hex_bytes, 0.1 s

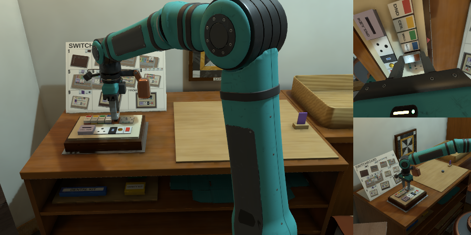R -224 457 933, 0 100 0, -3 0 100, 42. Camera 1318, 0 46 89, 100 1 0

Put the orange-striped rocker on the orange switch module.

80080181B800800800B52
